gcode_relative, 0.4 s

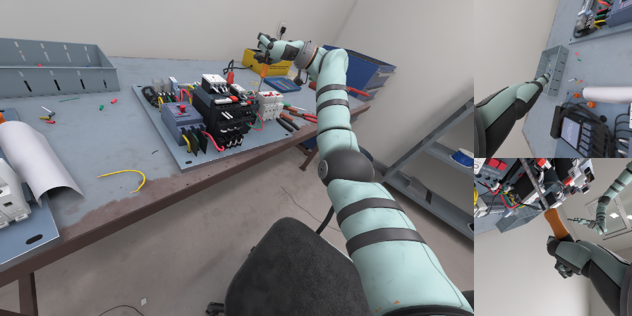R 826 -348 260, 94 30 19, -29 95 -7, 0, tips 44 69 63, 17 34 55, 6 36 60. L 676 209 233, -5 27 -96, -98 15 9, 24, tips 47 -87 63, 22 -121 81, 4 -127 89. Base. Head -28 15. Camera 347 -45 315, 60 -45 -65, -41 -88 24

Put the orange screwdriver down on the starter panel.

T1 G91 G1 X0.0 Y-1.1 Z-0.4 A0.3 B-1.8 C0.0 S0.0
T2 G91 G1 X0.0 Y0.0 Z0.0 A0.0 B0.0 C0.0 S24.3
